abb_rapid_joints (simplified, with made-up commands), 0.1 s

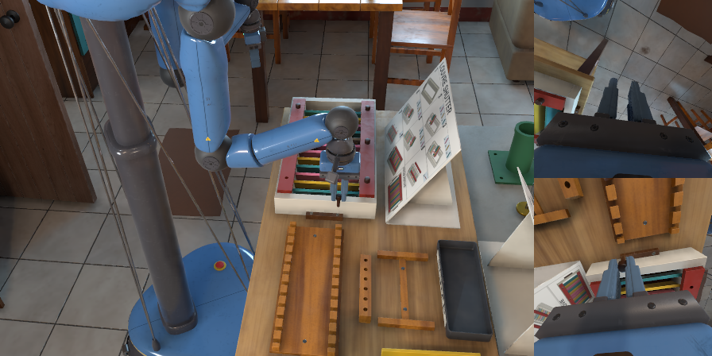R joints 28 -10 125 0 -114 -90, 324 -346 126, 0 1 -100, -88 48 0, 14. L joints 23 -9 127 0 -114 -37, 351 331 147, 6 3 -100, 24 97 4, 20. Torso joints 802. Base. Camera -171 -1277 1118, 24 71 -66, 93 -36 -6
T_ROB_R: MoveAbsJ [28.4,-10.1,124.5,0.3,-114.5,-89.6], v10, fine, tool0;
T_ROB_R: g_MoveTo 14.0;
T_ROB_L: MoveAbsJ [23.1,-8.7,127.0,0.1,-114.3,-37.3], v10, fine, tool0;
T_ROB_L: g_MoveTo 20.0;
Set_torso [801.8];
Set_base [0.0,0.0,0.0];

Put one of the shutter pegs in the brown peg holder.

T_ROB_R: MoveAbsJ [36.5,-5.5,119.5,-0.2,-114.0,-98.0], v400, fine, tool0;
T_ROB_R: g_MoveTo 0.2;
T_ROB_L: MoveAbsJ [23.1,-8.7,127.0,0.1,-114.3,-37.2], v10, fine, tool0;
Set_base [0.1,-0.1,0.0];
